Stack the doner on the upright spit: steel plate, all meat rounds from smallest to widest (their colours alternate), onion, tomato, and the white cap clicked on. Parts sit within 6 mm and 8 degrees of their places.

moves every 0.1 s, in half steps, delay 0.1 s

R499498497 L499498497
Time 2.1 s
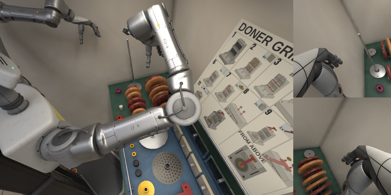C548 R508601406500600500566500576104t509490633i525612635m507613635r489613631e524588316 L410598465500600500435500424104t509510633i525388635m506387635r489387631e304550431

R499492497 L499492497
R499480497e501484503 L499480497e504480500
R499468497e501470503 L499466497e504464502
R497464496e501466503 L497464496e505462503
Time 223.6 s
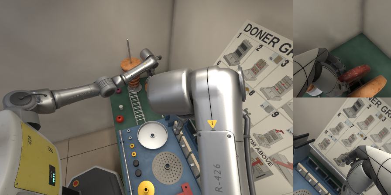C548 R532595309500600500589500546104t509490633i525612635m507613635r489613631e514581218 L509684466526591468519463409015t516465633i527434635m506433634r489434632e435640399

L491440491524496506500t504463482
L490432490526496507500t504463482
L490424490529494509500t504464483
L491422488534494509500t504464483i495523490r500509496
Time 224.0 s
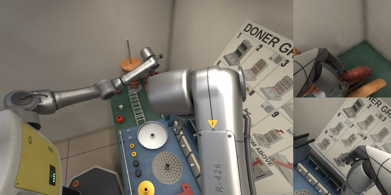C548 R532595309500600500589500546104t509490633i525612635m507613635r489613631e514581218 L508673465523596484523478405014t516464633i527434635m506433634r489434632e433644397

L494412485537496507500t504465483e499500502
L495406481537498504500t504465483e494498506
L494408478538502501500t504464483
L494416474538506498500t504464483
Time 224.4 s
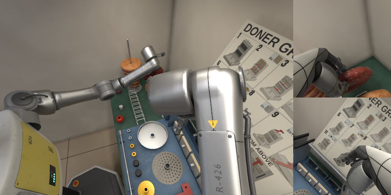C548 R533595309500600500589500546104t509490633i525612635m507613635r489613631e514581218 L506656463518598510527505404014t516464633i528434635m506433634r489434632e432646397

L494422474539506496500t504464483
L494422474539506496500t504464483i493523490
L493424476538506498500t504464483
L493426476538506498500t504465483
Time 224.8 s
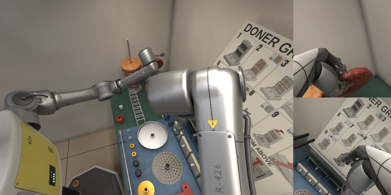C548 R532595309500600500589500546104t509490633i525612635m507613635r489613631e514581218 L506638459521590537523532408013t516464633i527434635m506434634r489435631e429649398

L491428479538506498500t503466484i499526489r500505498
L489428483539506499500t503466484
L488430484539506499500t503466484e477492526
L486432488539506499500t504463483i489519491r500509496
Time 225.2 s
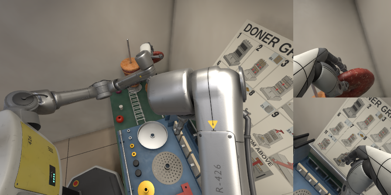C548 R532595309500600500589500546104t509490633i525612635m507613635r489613631e514581218 L504623455525576560519557420012t516465633i533438635m506435634r489434632e425650402

L483432493538504501500t504462482m500508497
L480434496538504501500t504462482i489520490
L477438501540504502500t504463483r500507497
L473442508541502504500t504464482
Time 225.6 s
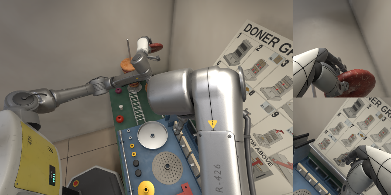C548 R532595309500600500589500546104t509490633i525612635m507613635r489613631e514581218 L502608454527556578517577439013t516464633i529436635m506435634r489435631e419648408

L468444517540500506500t504464483i493523489e453480540
L465448522540500506500t504464483r500506498e446476543
L458458522539498508500t504464483
L453468520538496510500t504465483i502525489m500507496r500502499
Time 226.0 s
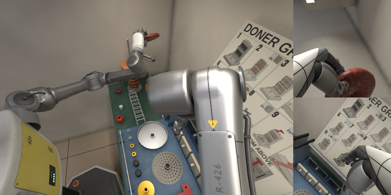C548 R532595309500600500589500546104t509490633i525612635m507613635r489613631e514581218 L496595458526532591512592464013t516464633i520433635m506435634r489438629e409644417

L445478513537494511500t503465483r500502500
L437490506536492513500t503465483
L430504498536490513500t503465484m500508496
L426516489533488514500t503466484r500507497e419494522
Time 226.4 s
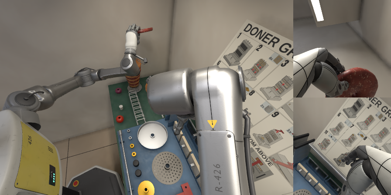C548 R532595309500600500589500546104t509490633i525612635m507613635r489613631e514581218 L484590462520509598505599490013t516463633i524434636m506434634r489436631e394642424

L431526485529486514500t502466484r500508497e428496515
L442526484522486510500t502466484e446502507
L467516489513492505500t502466484r500507497
Lt502466484
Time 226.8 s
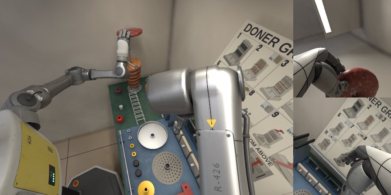C548 R532594309500600500589500546104t509490633i525612635m507613635r489613631e514581218 L469595460511490599495599511013t516463633i525434636m507434634r489436631e377641427

L499496497t502466484
Lt502466485
Lt502466485
Lt502466485
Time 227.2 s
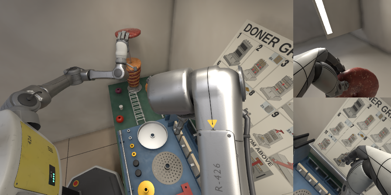C548 R532595309500600500589500546104t509490633i525612635m507613635r489613631e514581218 L468596460510488599494599512013t516463633i525434636m507434634r489436631e376641428

L497494496t502466484
L497494496t502466484
L497494496504500500500t501466484
Lt501466485
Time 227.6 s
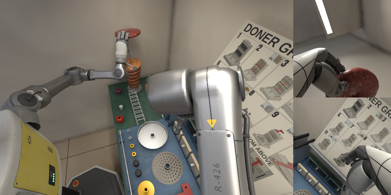C548 R532595309500600500589500546104t509490633i525612635m507613635r489613631e514581218 L468595459510488599494599512013t516463633i525434636m507434634r489436631e376641428

Lt501466485
Lt501466485
L496500495t501466485
L492510493505500498500t501466485
L489518491509500500500t501466485
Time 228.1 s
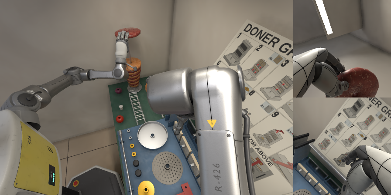C548 R532595309500600500589500546104t509490633i525612635m507613635r489613631e514581218 L468596459510488599494599513013t516464633i525434636m507434634r489436631e376641428

L488520493509500500500t501466485
L491520495507500499500t501466485
L495522497t501466485
L497524496t501466485
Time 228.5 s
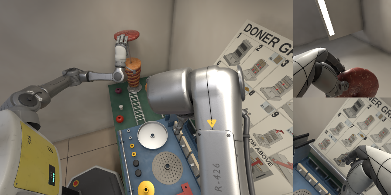C548 R532594309500600500589500546104t509490633i525612635m507613635r489613631e514581218 L466600459510483598494598517013t516464633i525434636m507434634r489436631e373643427

L499524497t500466485
L499536497t500466485e504514493
L497558496t500466485e503522490
L497576496t500466485e504534484
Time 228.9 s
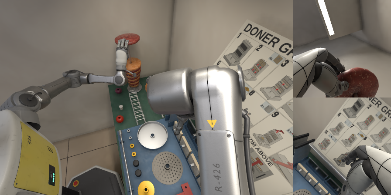C548 R532595309500600500589500546104t509490633i525612635m507613635r489613631e514581218 L466608459510483598494598517013t516464633i525434636m507434634r489436631e372646426

L499590497t500466485e506540481
L499592497t500466485e508540477
L499586497t500466485e508538477
L497570496t500466485e511532481
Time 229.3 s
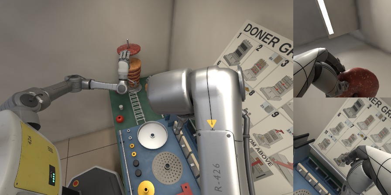C548 R532595309500600500589500546104t509490633i525612635m507613635r489613631e514581218 L466627459510483598494598518013t516464633i525434636m507435634r489436631e372654422

L497556496t500466485e511526483
L499534497500500500500t499482494i498513495m500504498r500504499e510516490
Lt500499500i500501500m500501500r500501500
L498496495t500501500i500499500m500499500r500499500
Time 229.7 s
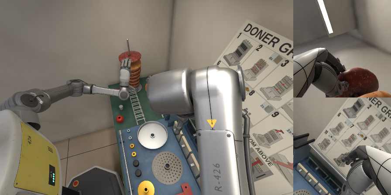C548 R532595309500600500589500546104t509490633i525612635m507613635r489613631e514581218 L466640459510483598495598517014t516464633i524434636m507434634r489436631e373660419

L498492492
L498494492t500498499i500499499m500499499r500499499
Lt501497499m500498500r500498500
L497496496t500499499i500495500m500495500r500494500
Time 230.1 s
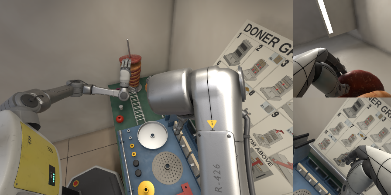C548 R532595309500600500589500546104t509490633i525612635m507613635r489613631e514581218 L466640458510483598494598517021t515470634i525433635m507433634r489435631e373660418

Lt500501499i500494500m500494501r500492500
hold
L498498495t500499500
L498502483
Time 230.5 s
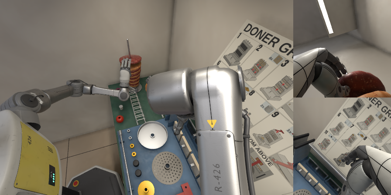C548 R532595309500600500589500546104t509490633i525612635m507613635r489613631e514581218 L466640457510483598494598518031t514475634i525427635m507428635r489427631e373660418

L495508468t501496500m500499500
L494512460t501495500
L495510456
L496504445t501494499
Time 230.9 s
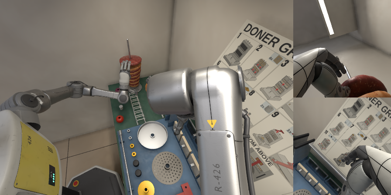C548 R532595309500600500589500546104t509490633i525612635m507613635r489613631e514581218 L465642452510483598494598517032t514475634i525426635m507426635r489426631e373662417

L497502439496500498500t500499499i500499500m500499500r500498501
L507502447486502492500t500502500
L521504461475504488500t499504500
L528506479469506485500e539544455
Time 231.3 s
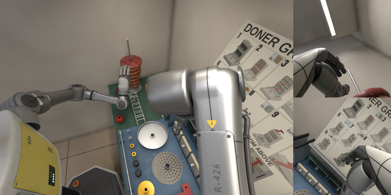C548 R532594309500600500589500546104t509490633i525612635m507613635r489613631e514581219 L465644441511488599497599513029t515471634i525426635m507426635r489425632e374667413

L529508489468506484500
L528510495465506485500
L528508495465506485500
L526508494468506484500
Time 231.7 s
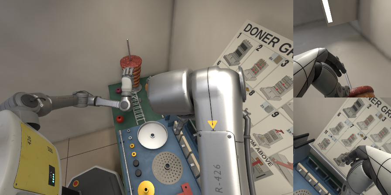C548 R532595309500600500589500546104t509490633i525612635m507613635r489613631e514581218 L472647438515511598508599487032t515474634i525425635m507425635r489424632e382675405

L525508496468506484500
L524508497466506483500
L523508496466506483500
L521510495467506486500e532508479
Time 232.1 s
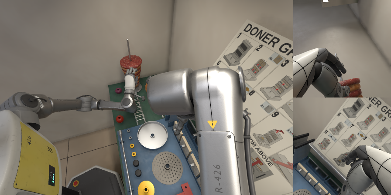C548 R532595309500600500589500546104t509490633i525612635m507613635r489613631e514581218 L478650437522534592518591462032t515474634i525425635m507425635r489424632e389679398

L520510497467506486500
L519510499468506484500
L517510498466506483500
L515510497465506485500
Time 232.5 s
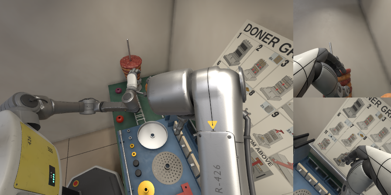C548 R532595309500600500589500546104t509490633i525612635m507613635r489613631e514581219 L484654436531553579525576440032t515474634i525425635m507425635r489424632e395681393

L514510499467506486500
L513512501468506484500e521502482
L512514500468504484500e519502483
L513514498465504485500e521502479
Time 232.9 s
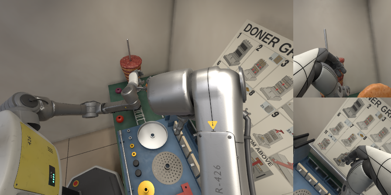C548 R532595309500600500589500546104t509490633i525612635m507613635r489613631e514581218 L488657435541567561529554421032t515474634i525425635m507425635r489424632e399682388

L514516496465506485500e522504478
L515520494468506484500e519504478
L517524494468506484500
L523530488468506484500
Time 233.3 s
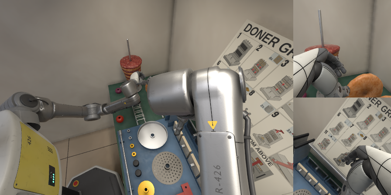C548 R532595309500600500589500546104t509490633i525612635m507613635r489613631e514581218 L492662434551576541530528409032t515474634i525425635m507425635r489424632e403683383

L528536483467506486500
L530540478472504489500
L529538477482502492500e507502488
L516524484491502495500e498500504
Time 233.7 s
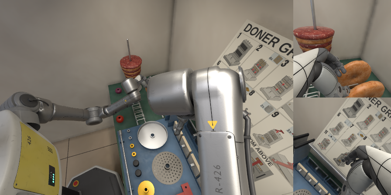C548 R532595309500600500589500546104t509490633i525612635m507613635r489613631e514581218 L499670430560577520528502404032t515474634i525425635m507425635r489424632e407685377

hold
hold
hold
hold
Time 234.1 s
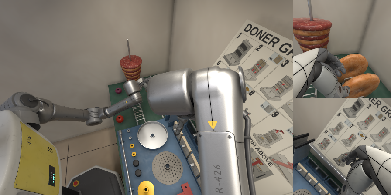C548 R532595309500600500589500546104t509490633i525612635m507613635r489613631e514581218 L501674427562577516527498404032t515474634i525425635m507425635r489424632e407685377

hold
L499500502
L500500504
hold
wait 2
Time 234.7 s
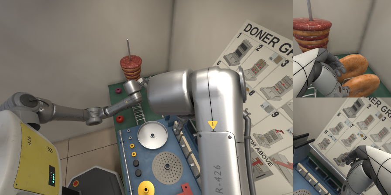C548 R532595309500600500589500546104t509490633i525612635m507613635r489613631e514581218 L501674428562577516527498404032t515474634i525425635m507425635r489424632e407685377

L510514503501498498500
L524530506
L528536507
L526534507
